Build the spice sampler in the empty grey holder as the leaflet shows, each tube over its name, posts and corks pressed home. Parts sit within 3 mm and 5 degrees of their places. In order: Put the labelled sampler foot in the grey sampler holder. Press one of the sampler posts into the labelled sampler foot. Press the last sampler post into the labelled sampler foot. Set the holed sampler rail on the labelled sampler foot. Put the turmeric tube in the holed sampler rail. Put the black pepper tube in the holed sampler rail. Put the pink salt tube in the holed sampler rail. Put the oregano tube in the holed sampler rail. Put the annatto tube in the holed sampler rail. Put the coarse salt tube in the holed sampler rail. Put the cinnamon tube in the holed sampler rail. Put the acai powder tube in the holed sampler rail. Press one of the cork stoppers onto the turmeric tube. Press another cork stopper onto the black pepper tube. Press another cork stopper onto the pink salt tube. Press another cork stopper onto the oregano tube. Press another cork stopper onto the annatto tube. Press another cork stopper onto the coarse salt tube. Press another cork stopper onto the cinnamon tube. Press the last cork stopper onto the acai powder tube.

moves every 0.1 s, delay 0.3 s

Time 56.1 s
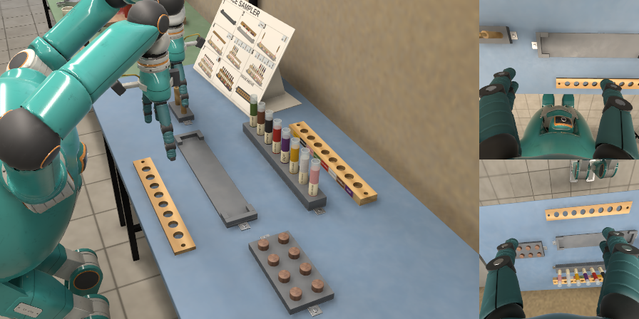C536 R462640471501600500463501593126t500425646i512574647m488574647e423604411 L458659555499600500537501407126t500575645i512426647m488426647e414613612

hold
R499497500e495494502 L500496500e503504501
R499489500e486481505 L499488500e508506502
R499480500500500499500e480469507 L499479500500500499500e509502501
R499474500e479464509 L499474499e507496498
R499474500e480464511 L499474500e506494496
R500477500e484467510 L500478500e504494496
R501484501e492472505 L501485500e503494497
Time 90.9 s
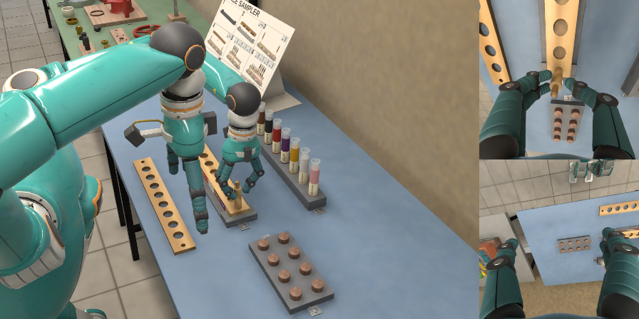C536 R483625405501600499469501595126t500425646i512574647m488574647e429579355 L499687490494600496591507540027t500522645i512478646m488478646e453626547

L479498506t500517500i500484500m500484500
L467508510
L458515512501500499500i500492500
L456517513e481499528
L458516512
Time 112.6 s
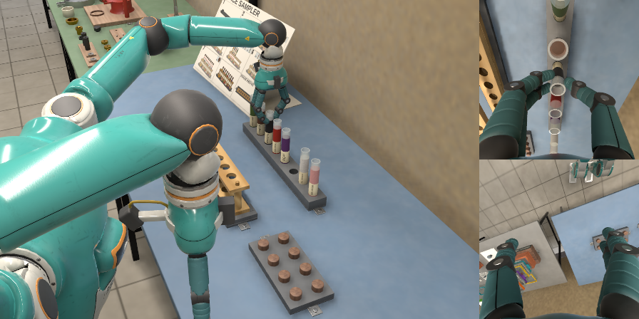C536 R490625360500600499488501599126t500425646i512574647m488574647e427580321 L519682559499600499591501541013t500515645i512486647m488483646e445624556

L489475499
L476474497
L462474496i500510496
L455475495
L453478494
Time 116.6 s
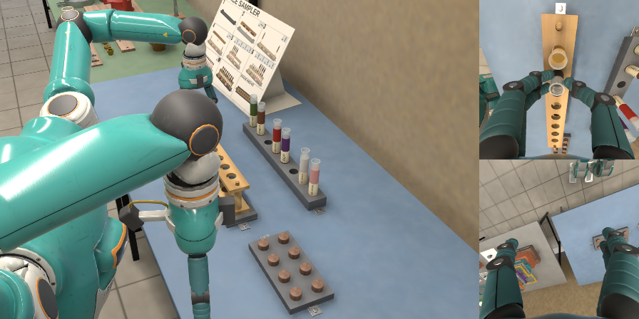C536 R490625360500600499488501599126t500425646i512574647m488574647e427580321 L470676551498600497592503540017t500517645i512484647m488481646e397621561

L536488475
L542493470501500500500
L544496469
L544499469
L544500469
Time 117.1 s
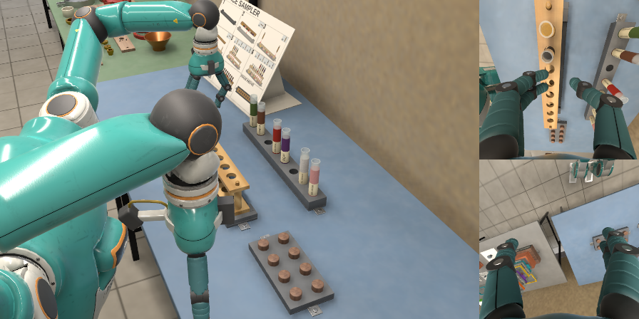C536 R490625360500600499488501599126t500425646i512574647m488574647e427580321 L482665543498600497592503540033t500525645i512476647m488475646e415618562

L544501469e547496484
L543502469e546495480
L543502469e545496477
L544503469
L544505470
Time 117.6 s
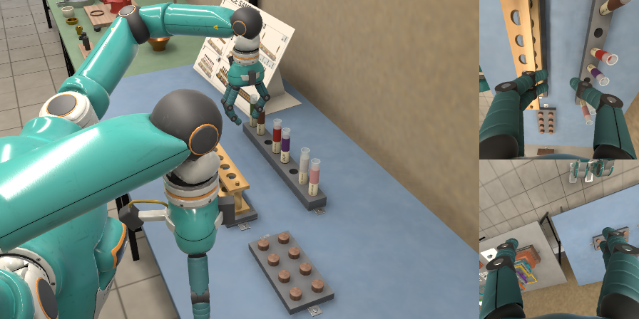C536 R490625360500600499488501599126t500425646i512574647m488574647e427580321 L507665527498600498592503540033t500525645i512475647m488475646e443616555

L543506470
L542506470
L540508471
L531510478501500499500
L522510485
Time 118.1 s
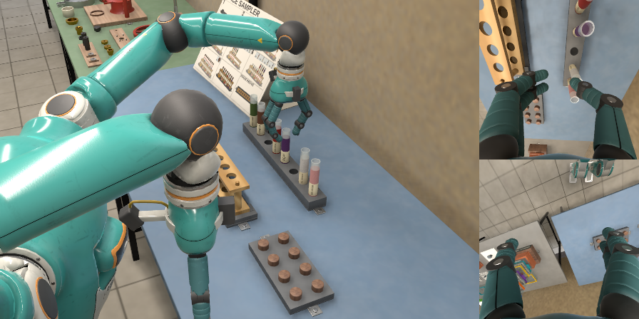C536 R490625360500600499488501599126t500425646i512574647m488574647e427579321 L531667511498600498592503540033t500525645i512475647m488475646e467617538

L512508492
L505506497
L501503500
hold
hold
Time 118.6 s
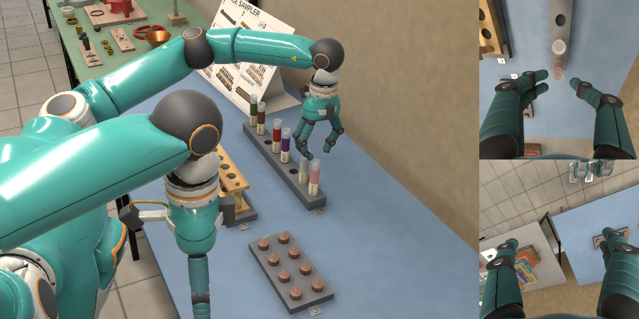C536 R490625360500600499488501599126t500425646i512574647m488574647e427579321 L545672502498600499592502540033t500525645i512475647m488475646e476620528

hold
hold
L500510500
L500520500501500499500t500496500i500505500m500504500
L500523501t500495500
L500520500t500495500i500505500m500504500
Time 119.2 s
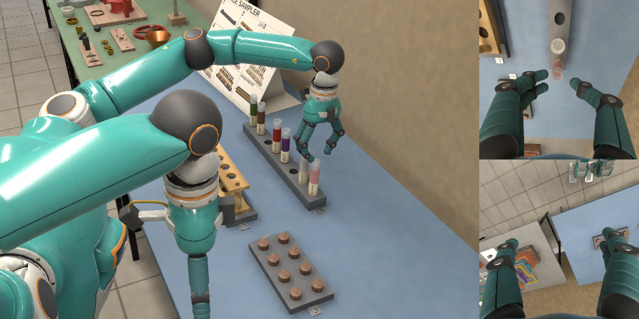C536 R490625360500600499488501599126t500425646i512574647m488574647e427579321 L545672502499600499592502540033t500525645i512475647m488475646e476620528

L500512499t500495500i500505500m500504500
Lt500495500i500505500m500504500
L500500500t500495500i500505500m500504500
Lt500495500i500505500m500504500
Lt500495500i500506500m500504500
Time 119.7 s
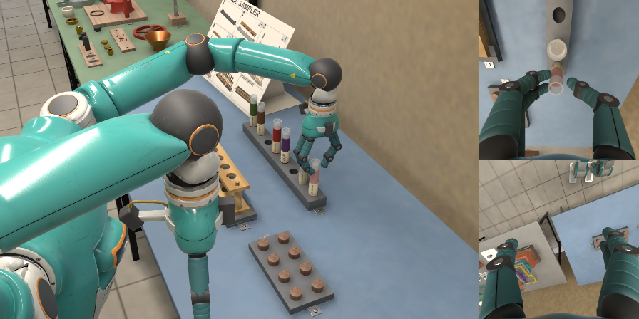C536 R490625360500600499488501599126t500425646i512574647m488574647e427579321 L545682502499600500592501540021t500519645i512481647m488480646e476624530

Lt500499500i500501500m500501500
Lt500495498i500504498m500504499
L500498500t500490495i500508496m500507497
L500488500t500487494i500510496m500509497
L499476500m500509496
